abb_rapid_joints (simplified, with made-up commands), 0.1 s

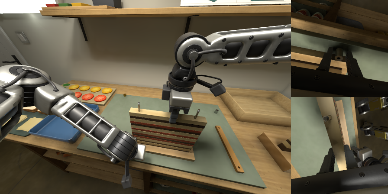R joints 116 34 -101 117 -69 84 0, 351 -93 246, 0 0 -100, -98 18 0, 23. L joints 93 19 -124 128 -128 67 -69, 318 51 36, 30 -6 -95, 18 98 0, 32. Torso joints 466. Base. Head 0 38. Camera 127 0 502, 79 0 -61, 0 -100 0
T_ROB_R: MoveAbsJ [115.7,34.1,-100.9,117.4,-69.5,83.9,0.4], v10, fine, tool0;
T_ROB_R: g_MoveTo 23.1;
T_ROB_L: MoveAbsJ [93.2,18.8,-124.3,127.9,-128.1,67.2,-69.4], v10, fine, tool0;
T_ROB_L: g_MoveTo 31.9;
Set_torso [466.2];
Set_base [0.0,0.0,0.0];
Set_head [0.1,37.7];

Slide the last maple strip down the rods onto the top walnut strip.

T_ROB_R: MoveAbsJ [115.4,34.2,-101.0,117.8,-69.8,83.7,0.6], v30, fine, tool0;
T_ROB_R: g_MoveTo 0.3;
T_ROB_L: MoveAbsJ [93.0,18.7,-124.5,127.6,-128.4,67.1,-69.4], v30, fine, tool0;
